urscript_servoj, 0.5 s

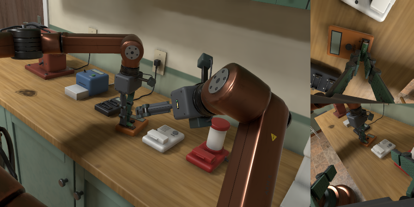R joints 23 62 15 107 -74 84 -34, 508 -281 1155, 39 73 -56, 89 -46 2, 138. L joints 87 23 -63 53 -101 95 -33, 660 -7 955, 0 2 -100, -98 -20 0, 13. Torso joints 386. Camera -7 -619 1468, 73 53 -44, 63 -77 11
servoj([0.4047, 1.0834, 0.2665, 1.8626, -1.2868, 1.4645, -0.6021]) # right
rq_move(0) # right
servoj([1.5141, 0.4068, -1.0923, 0.9229, -1.7581, 1.6652, -0.5843]) # left
rq_move(232) # left
set_torso([0.386])

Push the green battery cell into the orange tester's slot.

servoj([0.4072, 1.0840, 0.2645, 1.8614, -1.2872, 1.4645, -0.6013]) # right
servoj([1.4917, 0.4216, -1.0869, 0.9477, -1.7573, 1.6420, -0.5803]) # left
rq_move(255) # left
